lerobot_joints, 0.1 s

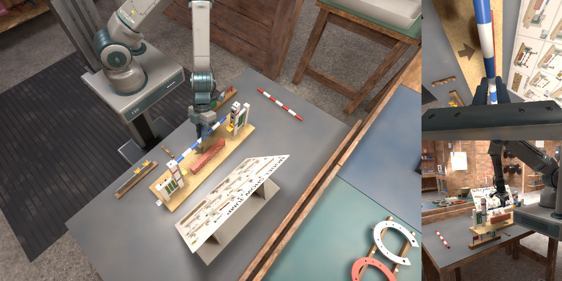R joints -69 50 -56 135 -111 -13 53, 463 41 929, 29 -37 -88, 95 1 31, 14. Torso joints 611. Base. Camera 813 -242 1686, -36 34 -87, 73 69 -3
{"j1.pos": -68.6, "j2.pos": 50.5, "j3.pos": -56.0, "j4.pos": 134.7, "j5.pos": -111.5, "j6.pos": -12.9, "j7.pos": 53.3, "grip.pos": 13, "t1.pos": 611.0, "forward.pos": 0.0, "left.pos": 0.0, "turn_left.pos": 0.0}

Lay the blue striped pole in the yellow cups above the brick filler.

{"j1.pos": -66.6, "j2.pos": 50.9, "j3.pos": -54.2, "j4.pos": 133.9, "j5.pos": -110.3, "j6.pos": -12.1, "j7.pos": 52.3, "grip.pos": 0, "t1.pos": 611.0, "forward.pos": 0.1, "left.pos": 0.0, "turn_left.pos": 0.0}
